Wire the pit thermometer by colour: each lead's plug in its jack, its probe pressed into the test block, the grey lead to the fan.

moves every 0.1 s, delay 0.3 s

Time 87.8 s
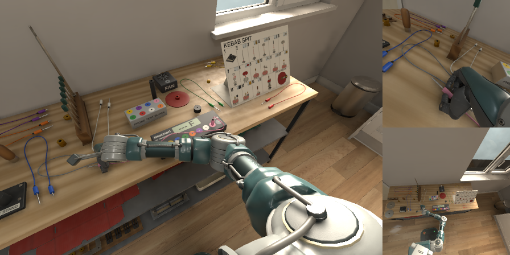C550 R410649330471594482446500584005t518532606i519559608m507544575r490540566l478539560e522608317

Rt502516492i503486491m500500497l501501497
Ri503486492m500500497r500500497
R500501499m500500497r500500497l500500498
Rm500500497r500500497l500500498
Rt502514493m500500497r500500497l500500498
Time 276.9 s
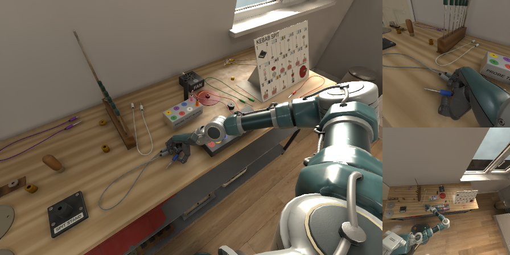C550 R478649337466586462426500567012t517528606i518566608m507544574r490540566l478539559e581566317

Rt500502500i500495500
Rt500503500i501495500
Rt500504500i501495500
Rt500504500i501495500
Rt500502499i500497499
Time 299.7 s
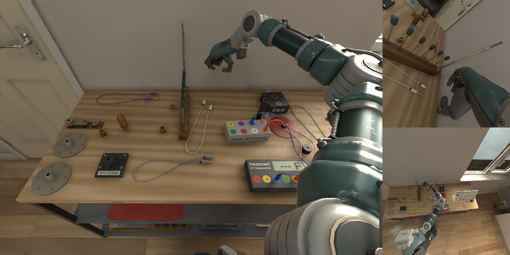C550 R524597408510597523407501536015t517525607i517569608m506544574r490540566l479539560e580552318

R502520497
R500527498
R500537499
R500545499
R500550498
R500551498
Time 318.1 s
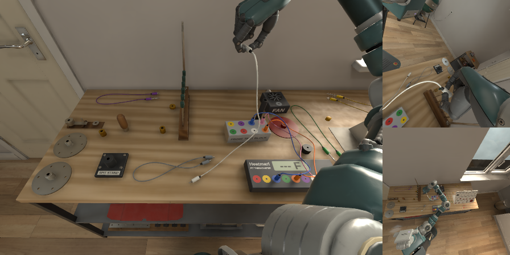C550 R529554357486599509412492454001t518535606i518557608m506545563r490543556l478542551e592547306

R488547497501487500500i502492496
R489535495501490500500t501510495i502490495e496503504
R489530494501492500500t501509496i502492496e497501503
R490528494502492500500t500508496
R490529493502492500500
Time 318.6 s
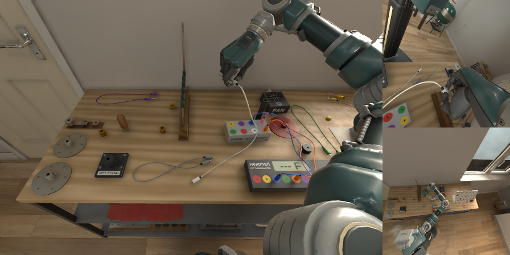C550 R525581359486599504425492434001t518535606i519557608m506545563r490543556l478542551e590551309

R490529492502492500500
R489529492502492500500t501508496
R489528492502492501500
R489528491502492501500
R490528490502491501500
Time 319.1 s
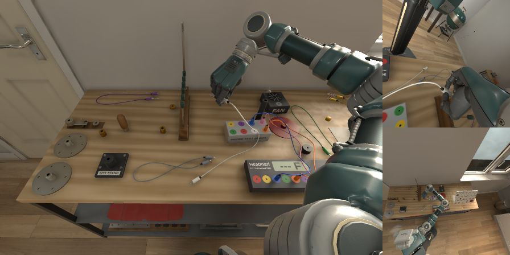C550 R520597356486599505436494423001t517535606i520557609m506545563r490543556l478542551e588553311

R490528490502491501500
R490528490503491502500
R490528489503492502500
R490527489502492502500
R490526489502492502500e493502507
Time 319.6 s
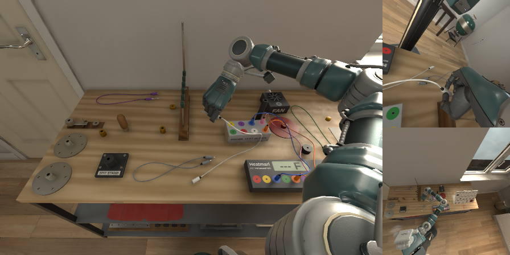C550 R514612352483598506448496414001t517535606i520557609m506545563r490543556l478542551e586556313

R489528489503491502500e492504506
R486533489503490502500e490506508
R484539487503490502500t502508496
R483539490503491502500
R484535492502492502500
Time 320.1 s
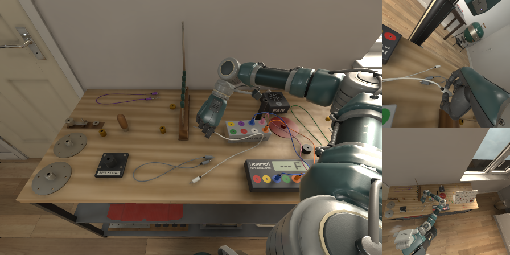C550 R509625348479598507460498408001t517535606i520557609m506545563r490543556l478542551e584558315

R485528496t502510495i501490495
R487522498501498501500t501508496i500493496
R490516500
R492511501
R494507501500500500500
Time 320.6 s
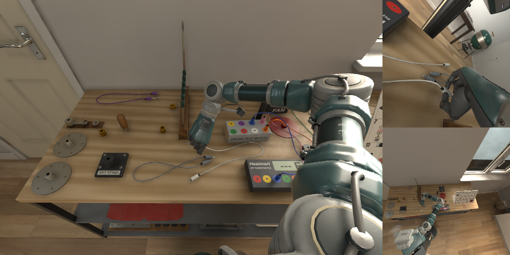C550 R501642345475597507472500404001t518535606i520556609m506545563r490543556l478542551e576563320

R496504500
hold
hold
hold
hold
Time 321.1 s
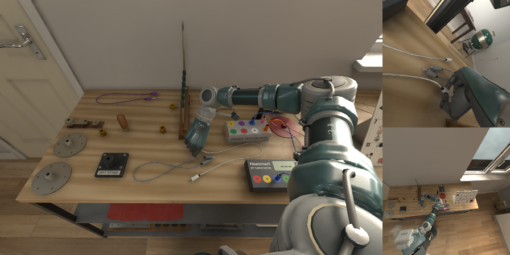C550 R498647345475597507473500404001t518535606i518557609m506545563r490543556l478542551e572566322

R500500499
R500502499
R500504499
R500505499
R500505499
R500505498
R500506498
R500506499
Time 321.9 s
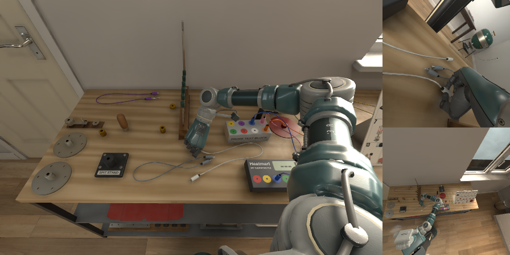C550 R498648346475597507473500404001t518535606i518557609m506545563r490543556l478542551e572567322

R500499499t502510495i502491496
hold
Rt501510495
hold
hold
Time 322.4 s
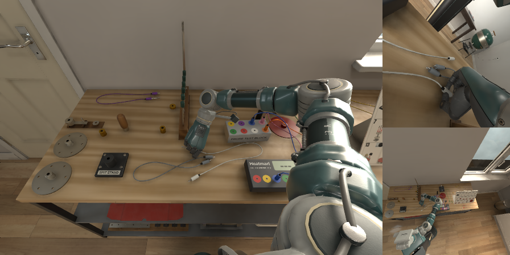C550 R498650346475597507473500404001t518534606i519557608m506545563r490543556l478542551e571567323

hold
Rt501507497i500494497
Rt500502499i500498499
Rt500499500i500501500
R499499499t500498500
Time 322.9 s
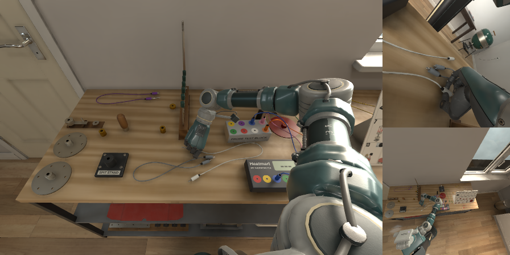C550 R498650346475597507473500404001t518535606i520556608m506545563r490543556l478542551e572567322

Rt500497500i500502500
Rt500497500i500503500
Rt500493501i499509499m500499503r500499502l500499501
Rt500492501i499510499m500499506r500500504l501497503
Rt500496500r500499504l500499504
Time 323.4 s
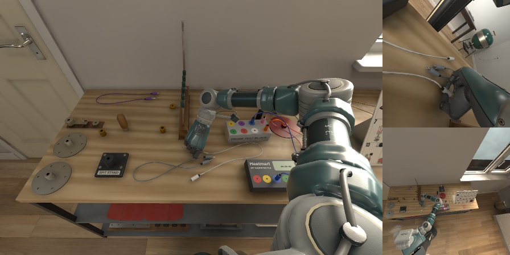C550 R498650346475597507473500404004t517532606i519558609m506545563r490543556l478542551e572567322

Ri499503500m500500506r500497504l500499503
Ri499500500m500500506r500497504l500501504
Rr500500503l501499505
Rm500500503r500501504
Rr500500502
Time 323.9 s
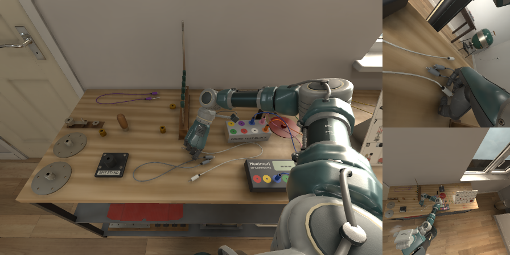C550 R498650346475597507473500404016t517525607i518569608m506544569r490542560l478540554e572567322

R500498499r500500502
R500496499r500499501
R500492499r500500501
R499486498500501499500
R498480498500504498500
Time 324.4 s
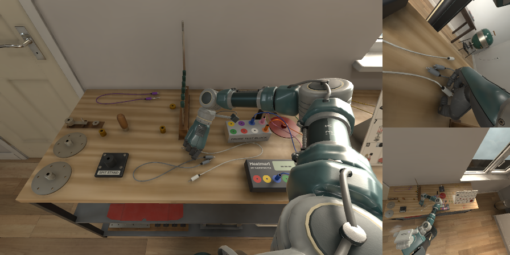C550 R498649346475597507473500404015t518526606i517568608m506543574r490541565l479539559e572567322

R497473498499508496500
R496467498498513494500
R493462498497518492500
R490461497495522490500e504483499
R485463496493525489500
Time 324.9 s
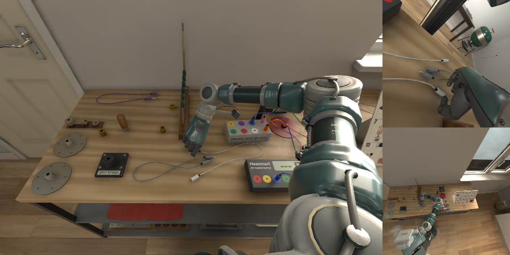C550 R498642345478597508468500405015t518526606i517568608m506543574r490540566l479539559e574564321

R479469494492528489500
R472476492490529490500
R467482491489530490500
R461489489488530491500
R457494488488530493500e480495511
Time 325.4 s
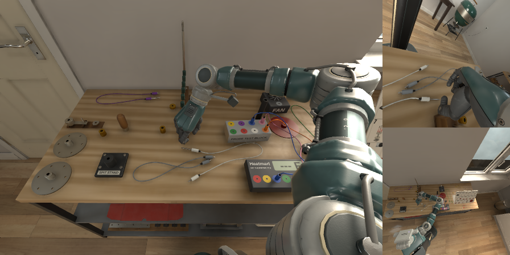C550 R493624344497600503435500424015t518526606i517568608m506543574r490540566l479539559e575558322

R456497487487530494500e479495511
R456497487486530496500e480497510
R456499486486530497500e482500508
R458501487486529499500e484501507
R462504488487527500500
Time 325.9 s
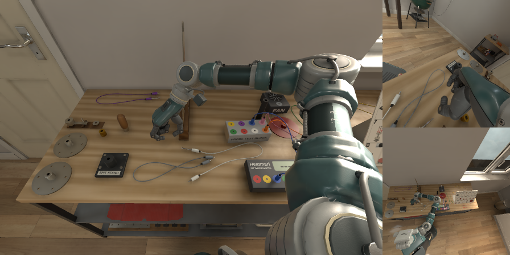C550 R474619339507598480406500467015t518526606i517568608m506543574r490540566l479539559e566555327

R468506490488525501500
R475507492491521501500
R482507493493516502500
R488506495495511502500
R493505497497507501500
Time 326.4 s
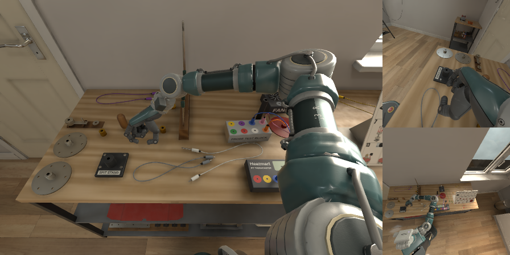C550 R454619332494590457401500514015t518526606i517568608m506543574r490540566l479539559e557555330

R497503498
hold
hold
hold
hold
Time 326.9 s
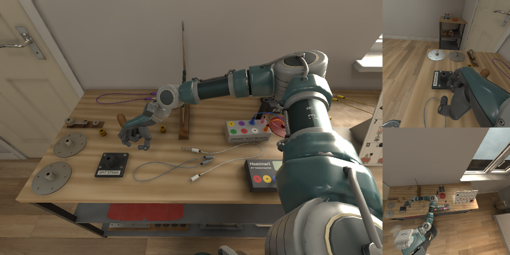C550 R448622331484586451405500531015t518526606i517568608m506543574r490540566l479539559e556556331

hold
B499501496
B498504486
B495508473
B493513459
B491516447
B490519437
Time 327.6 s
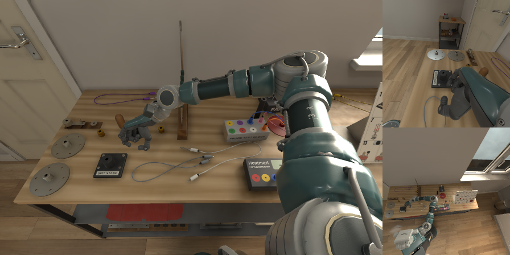C550 R448622330484586451405500531015t518526606i517568608m506543574r490540566l479539559e555556331

B489522429
B488524423
B488525418
B488525417
B488525417
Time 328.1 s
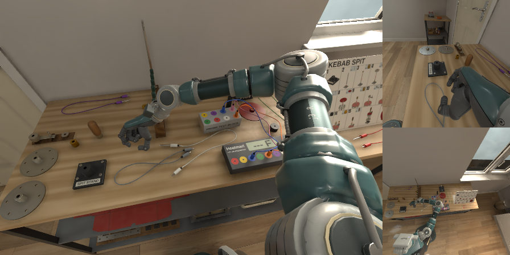C550 R448622330484586452405500531015t518526606i517568608m506543574r490540566l479539559e553556333

B488524420
B488523425
B489521433
B491518442
B493514453
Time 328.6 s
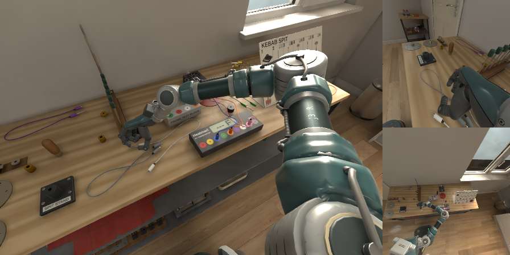C550 R448622331484586452405500531015t518526606i517568608m506543574r490540566l479539559e553556334

B495510465
B496506478
hold
hold
hold
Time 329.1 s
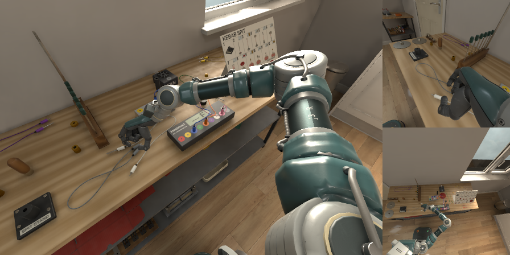C550 R448622331484586452405500531015t518526606i517568608m506543574r490540566l479539559e555556332

hold
hold
R500500498
R499503500
R498508501500501500500
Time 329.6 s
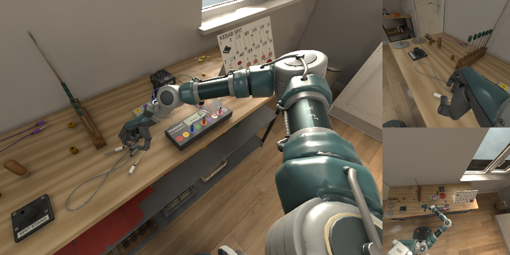C550 R448622331484586451405500531015t518526606i517568608m506543574r490540566l479539559e556556331

R498516501
R499522499
R500527499
R500528499
R500527499
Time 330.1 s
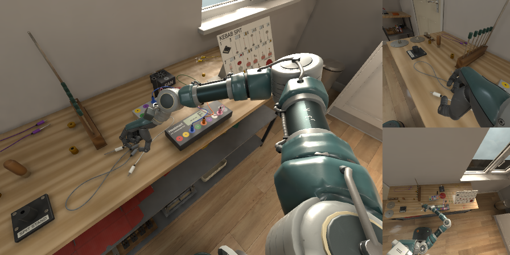C550 R447627331484586451405500532015t518526606i517568608m506543574r490540566l479539559e555558331

R500523498e495512500
R500516498
R500509498
R500503499
hold
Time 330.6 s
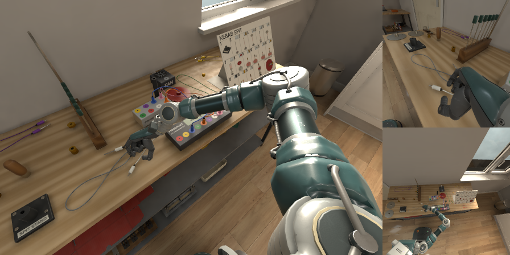C550 R447640331483586451405500532015t518526606i517568608m506543574r490540566l479539559e552566331

hold
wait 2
R496500496500498500500
R492501493500496500500
R486503488500494500500
R482504485500492500500
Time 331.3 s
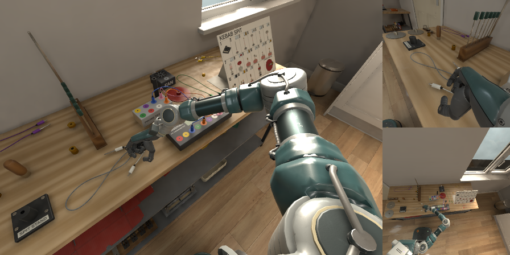C550 R447641331483586451405500532015t518526606i517568608m506543574r490540566l479539559e552567331

R482506485500491500500
R485507489500493500500
R492508493500496500500
R496506496
R499503498
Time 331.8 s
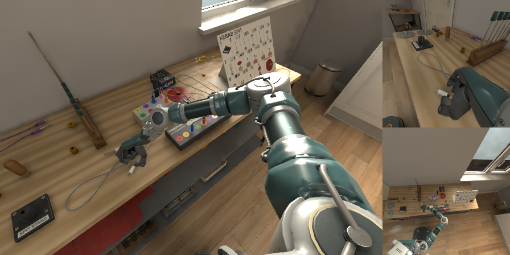C550 R440644326490586450402500520015t518526606i517568608m506543574r490540566l479539559e545570332

hold
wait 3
R500501499
R500502499
R500503499
R500504498
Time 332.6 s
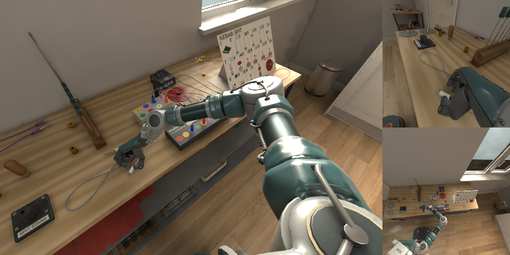C550 R439646325490586449402500518015t518526606i517568608m506543574r490540566l479539559e542573332

R500506498
R500506499500499499500
R500499498500500500500
hold
R499499499499500500500l500500501
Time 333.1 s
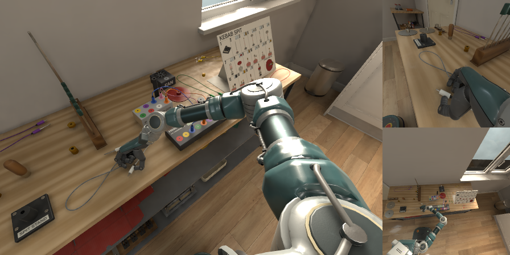C550 R439647325490586449402499518015t518526606i517568608m506543574r490540566l479539559e542574332

hold
hold
hold
R500500499500499499500
hold
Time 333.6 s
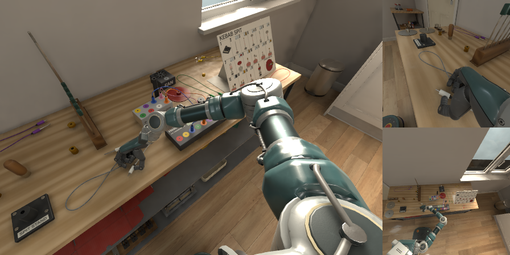C550 R439647325490586449402500518015t518526606i517568608m506543574r490540566l479539560e542574332

hold
hold
hold
R500500498505500500500
R500500498509500499500
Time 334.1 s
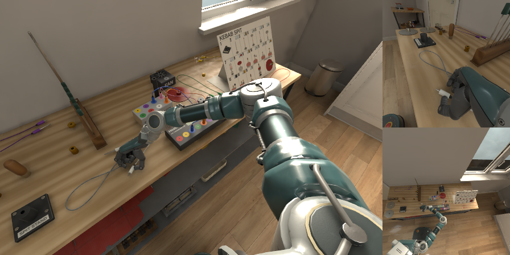C550 R439647325491586449401500517015t518526606i517568608m506543574r490540566l479539560e541574332

R499499498512501498500
R499498498511501498500
R499498498508500499500
hold
hold
